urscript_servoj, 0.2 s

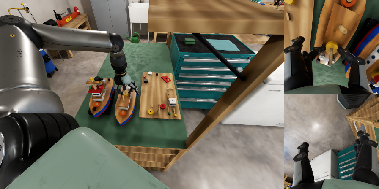R joints 1 130 10 126 -70 38 46, 379 -395 1134, 0 1 -100, 0 100 1, 126, tips 0 -75 145, 23 74 147, 0 74 147, -23 74 147. L joints 126 65 -134 113 -72 9 86, 462 389 954, 2 -3 -100, -68 73 -4, 29, tips 0 24 145, 23 -77 145, 0 -23 146, -23 -78 145. Torso joints 741. Base. Head 33 48. Camera 120 43 1465, 56 36 -75, 54 -84 0
servoj([0.0131, 2.2767, 0.1683, 2.1964, -1.2205, 0.6558, 0.8038]) # right
rq_move(0) # right
set_thumb([0.000, -0.075, 0.145]) # right
set_index([0.023, 0.074, 0.147]) # right
set_middle([0.000, 0.074, 0.147]) # right
set_ring([-0.023, 0.074, 0.147]) # right
servoj([2.1951, 1.1410, -2.3429, 1.9693, -1.2609, 0.1569, 1.5067]) # left
rq_move(196) # left
set_thumb([0.000, 0.024, 0.145]) # left
set_index([0.023, -0.077, 0.145]) # left
set_middle([0.000, -0.023, 0.146]) # left
set_ring([-0.023, -0.078, 0.145]) # left
set_torso([0.741])
set_base([0.000, 0.000, 0.0000])
set_head([0.5725, 0.8413])

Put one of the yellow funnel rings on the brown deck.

servoj([2.1954, 1.1451, -2.3427, 1.9704, -1.2602, 0.1546, 1.5040]) # left
rq_move(210) # left
set_thumb([0.000, 0.023, 0.144]) # left
set_middle([0.000, -0.021, 0.146]) # left
